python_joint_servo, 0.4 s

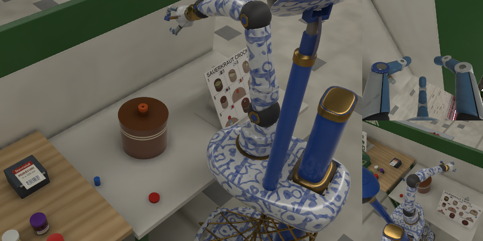R joints 15 12 -13 106 22 11 18, 607 -260 450, 72 -32 -62, 18 -77 61, 55, tips 0 -36 147, 31 18 146, -31 18 147. Torso joints 583. Base. Camera -261 1078 1381, 38 -62 -69, -84 -54 2
arm.servo_j([0.261, 0.208, -0.220, 1.857, 0.380, 0.186, 0.306])
arm.gripper.move(0.055)
arm.move_thumb(0.000, -0.036, 0.147)
arm.move_index(0.031, 0.018, 0.146)
arm.move_middle(-0.031, 0.018, 0.147)
torso.move(0.583)
base.move(0.000, 0.000, 0.000)

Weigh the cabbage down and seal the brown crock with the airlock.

arm.servo_j([0.253, 0.201, -0.226, 1.864, 0.374, 0.184, 0.312])
arm.gripper.move(0.056)
base.move(0.043, -0.034, 0.000)
